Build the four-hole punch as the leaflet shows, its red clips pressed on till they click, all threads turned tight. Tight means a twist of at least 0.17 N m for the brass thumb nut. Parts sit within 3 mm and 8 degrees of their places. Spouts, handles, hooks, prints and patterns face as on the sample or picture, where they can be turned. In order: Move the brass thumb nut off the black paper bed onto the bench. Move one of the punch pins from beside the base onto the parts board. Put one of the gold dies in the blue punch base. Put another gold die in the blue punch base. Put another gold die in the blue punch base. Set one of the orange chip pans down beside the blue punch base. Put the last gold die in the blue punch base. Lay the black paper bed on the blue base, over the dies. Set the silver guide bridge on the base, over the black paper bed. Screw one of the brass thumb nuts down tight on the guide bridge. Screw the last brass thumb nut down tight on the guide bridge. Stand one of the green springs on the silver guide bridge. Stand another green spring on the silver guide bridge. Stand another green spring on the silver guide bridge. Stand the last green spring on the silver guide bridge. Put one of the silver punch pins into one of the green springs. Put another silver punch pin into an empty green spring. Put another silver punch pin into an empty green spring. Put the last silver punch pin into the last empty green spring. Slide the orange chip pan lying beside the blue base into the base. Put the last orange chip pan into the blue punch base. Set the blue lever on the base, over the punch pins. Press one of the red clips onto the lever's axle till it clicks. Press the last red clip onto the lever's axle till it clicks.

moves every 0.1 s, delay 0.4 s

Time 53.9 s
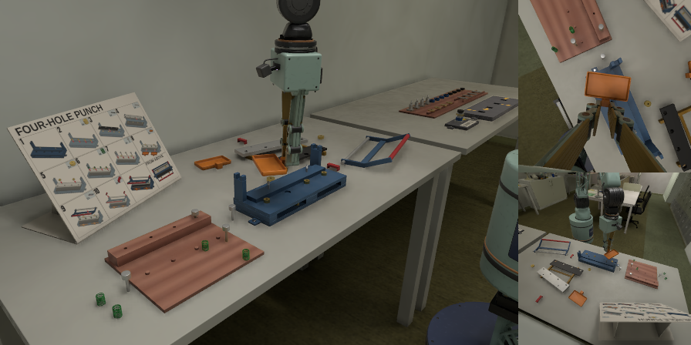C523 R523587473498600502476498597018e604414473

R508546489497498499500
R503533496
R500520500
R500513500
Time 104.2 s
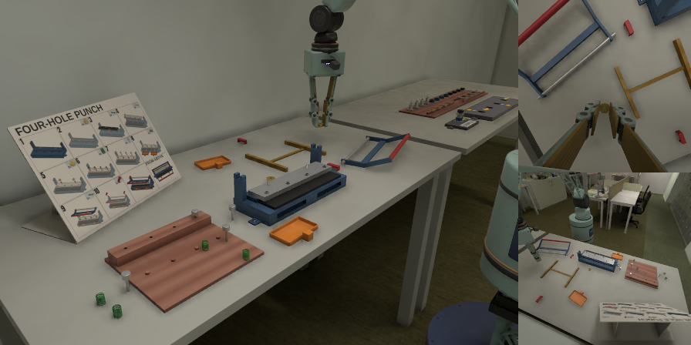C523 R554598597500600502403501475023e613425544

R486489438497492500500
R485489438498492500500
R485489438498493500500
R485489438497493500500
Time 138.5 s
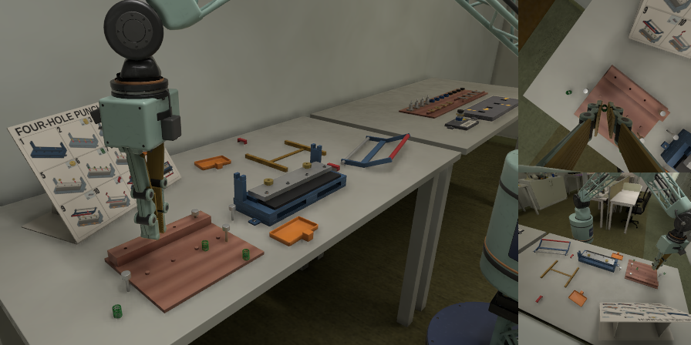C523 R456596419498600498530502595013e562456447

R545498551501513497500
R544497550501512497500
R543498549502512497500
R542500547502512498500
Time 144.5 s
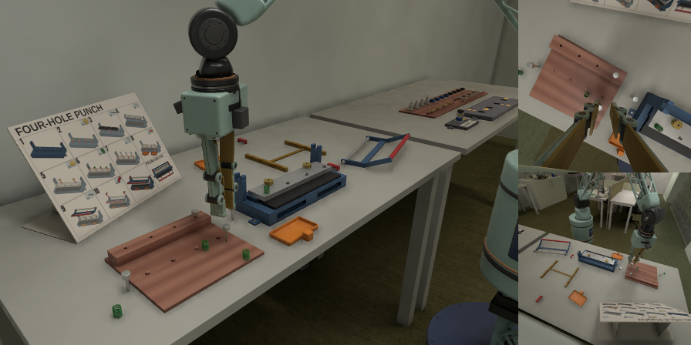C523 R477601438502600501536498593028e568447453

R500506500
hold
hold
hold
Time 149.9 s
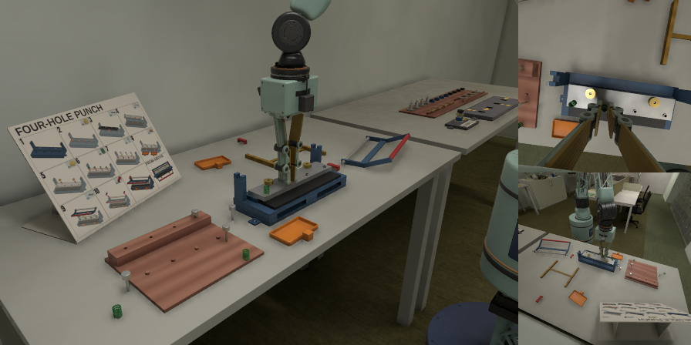C523 R518602487500600500570500571014e590424483

R500497500
R500493500
R500489500
R498486497
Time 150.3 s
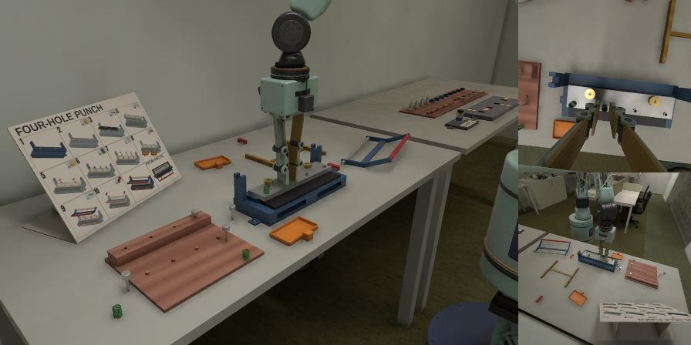C523 R518602487500600500572500569023e590424483

R493485491500500500506
R483486477
R472490463
R464496453
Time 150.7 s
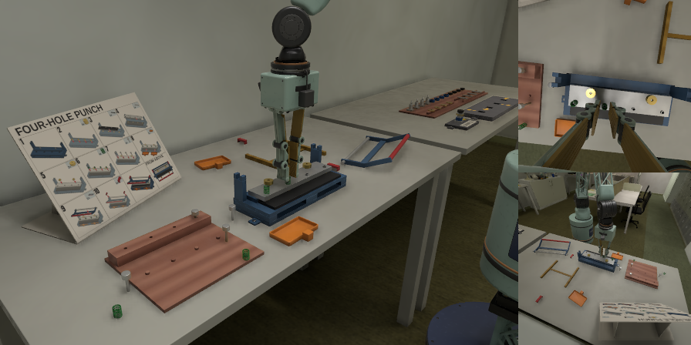C523 R518598486500600499572500569023e592422483

R460501448
R460504446
R459505445499499501500
R459505446
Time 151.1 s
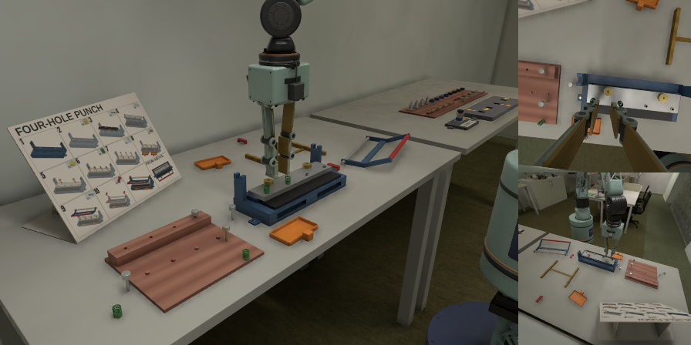C523 R508593473501600500572500569029e589424475

R458505445
R459505446
R460505446
R459505446
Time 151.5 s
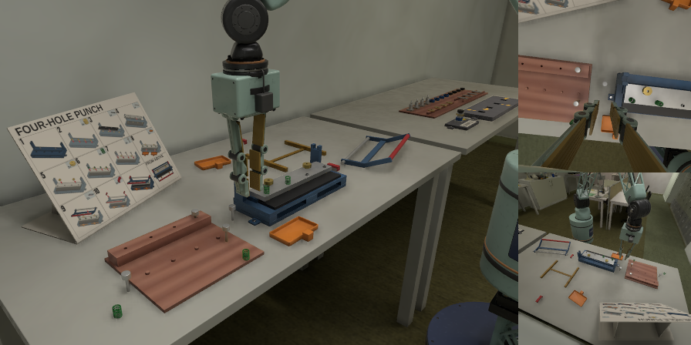C523 R490595450502600501572498570029e578434462

R458505445499499502500
R458505445
R459505445
R459505446498499503500
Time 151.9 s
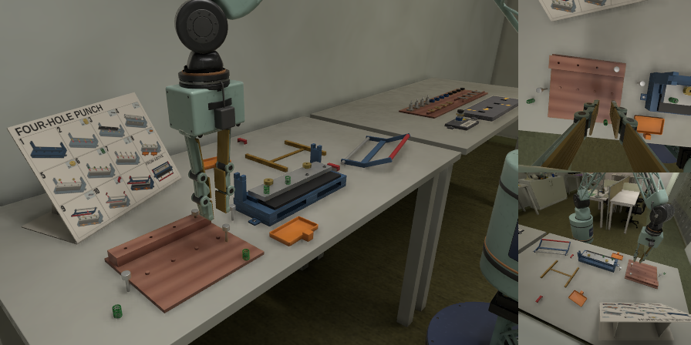C523 R473596427502600501572498570029e568448449

R459507446
R462512450
R465517455
R474521468
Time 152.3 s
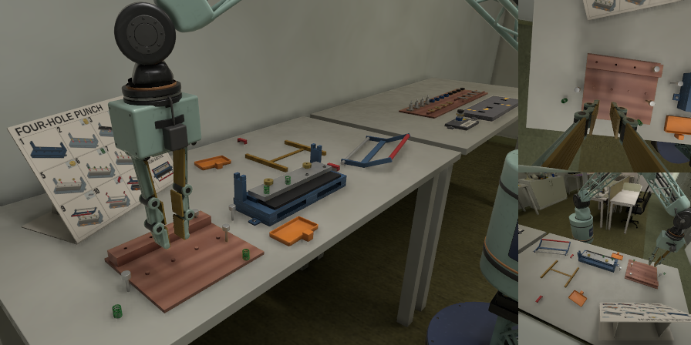C523 R456597404502600501571498571029e557466436

R485523482
R493519493
R497513499
R499506501
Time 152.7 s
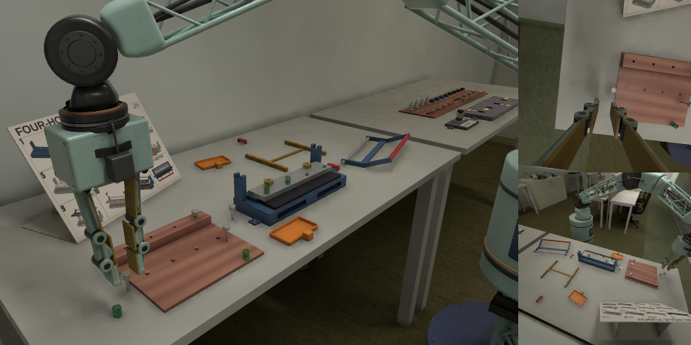C523 R442603386502600501571498571029e548490425

hold
R500501500
hold
hold
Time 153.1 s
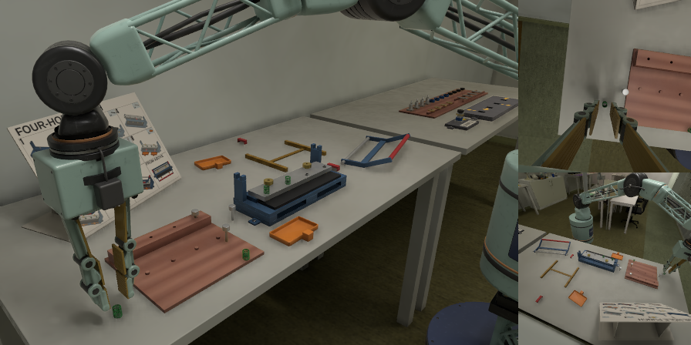C523 R440609384500600500571500571029e547494424

R500503500500501500500
R500507500500502500500
R500512500500502500500
R500513500
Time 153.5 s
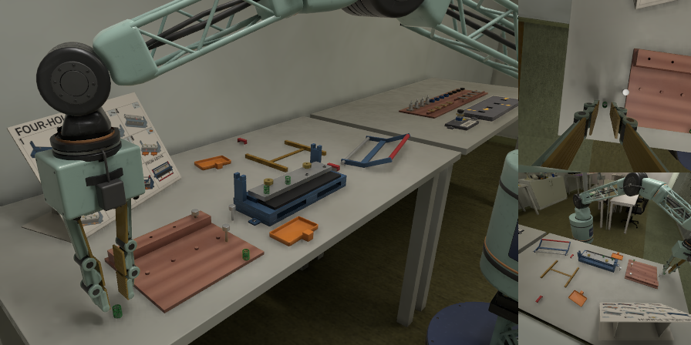C523 R440609384500600500571500571029e547493424

R501512500
R501510500500500500482
R500506500500499500500
R500503500500498500500
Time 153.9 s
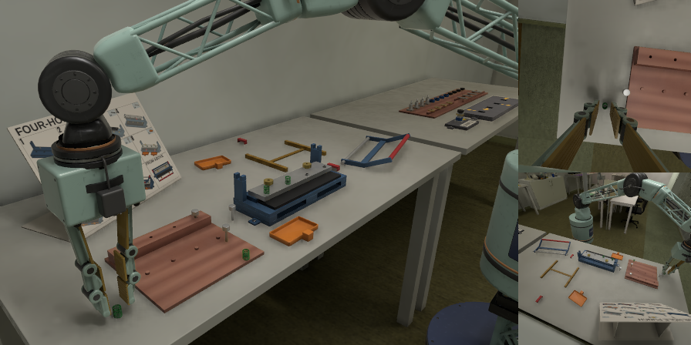C523 R440613384500600500572500569029e546495424

R500500500500498500500
hold
hold
hold
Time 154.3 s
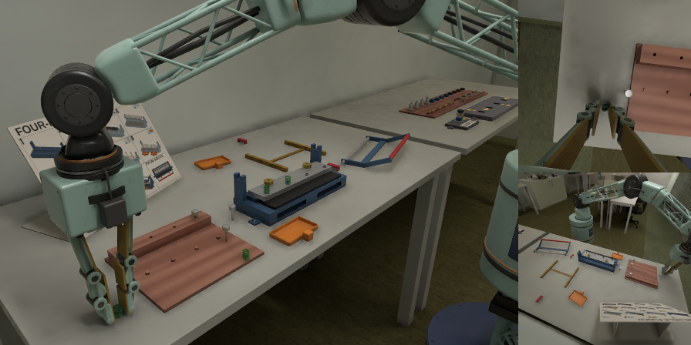C523 R441616384500600500571500570014e546496424

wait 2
R500495500
R500489501
R501483501
R503481504
R511476514
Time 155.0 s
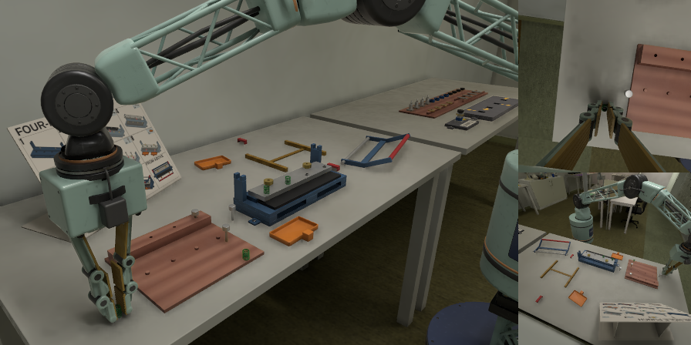C523 R441616384500600500571500571013e546496424

R520471526
R530473538
R536482546
R540490551
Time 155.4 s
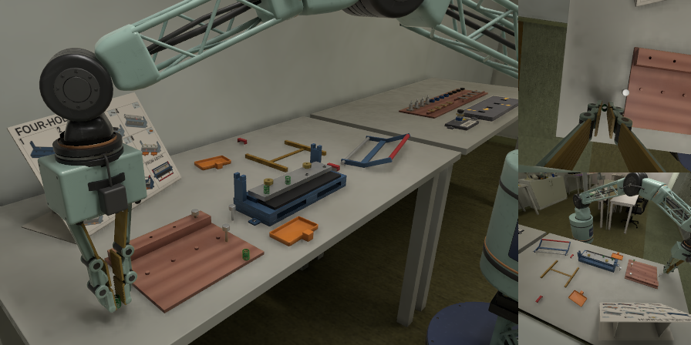C523 R442609385500600500571500571013e549488426

R540492552
R540493552
R540494552
R541494552
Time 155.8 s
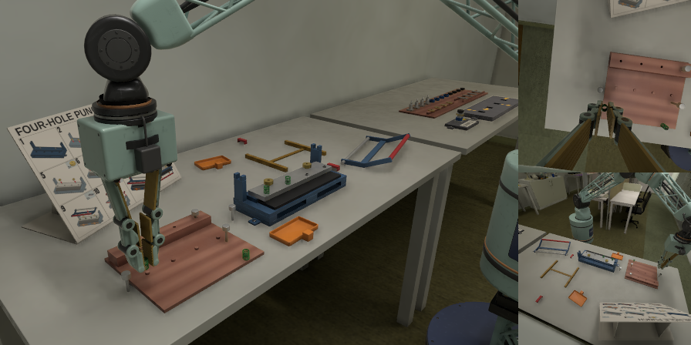C523 R455600402498600499571502571013e559463437

R540494552
R540494553
R540494552
R540494552
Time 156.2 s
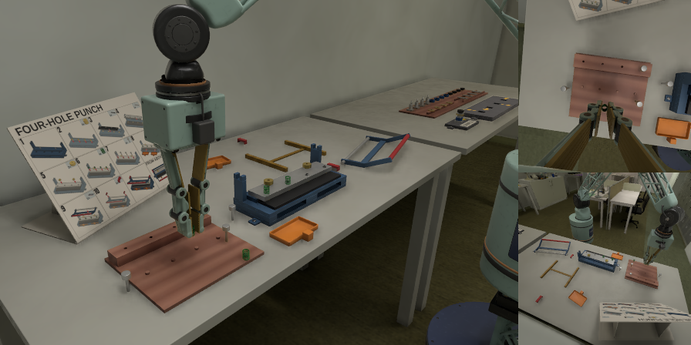C523 R472597424498600499571502571013e570445450

R539494552
R539495552
R540494552
R540494552
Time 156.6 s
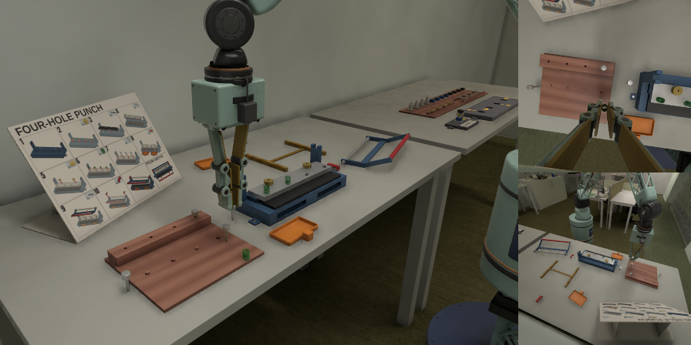C523 R489595446498600499571502571013e581432462

R539494552
R539495552
R539496552
R537501549
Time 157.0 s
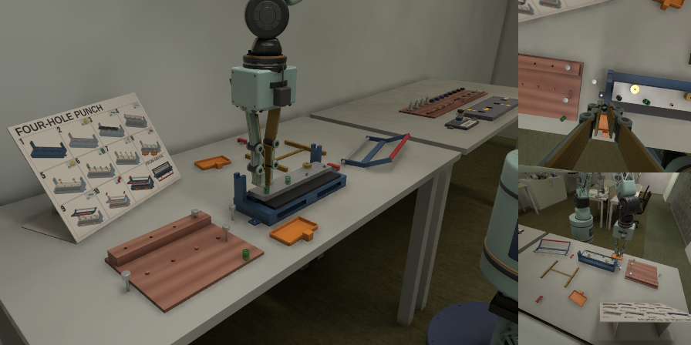C523 R507592468498600499571502571013e592422474

R533508544
R522514531
R511518516
R503517506
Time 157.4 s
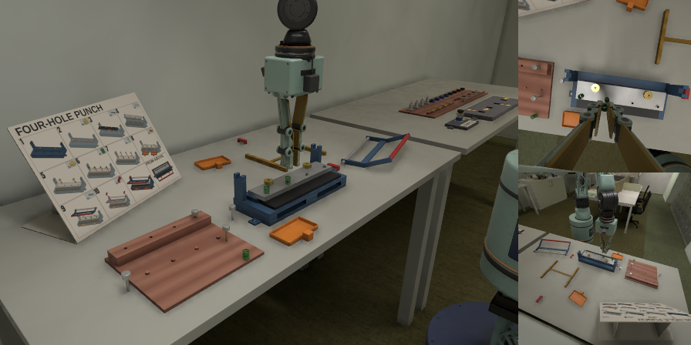C523 R524590489498600498571502571013e602415486

R500512502
R499506500
R499503500
hold
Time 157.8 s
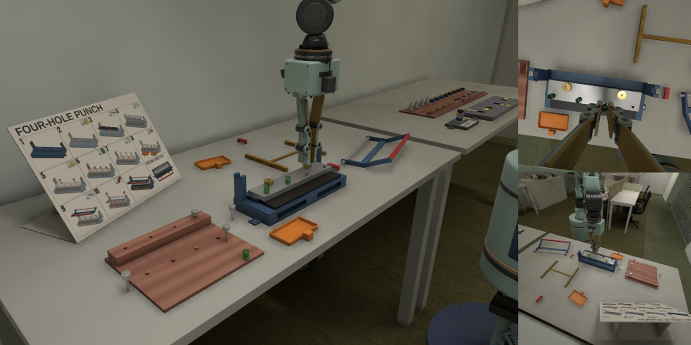C523 R532596500499600499571502571013e601416491

hold
R500502500
R500504500
R500506500
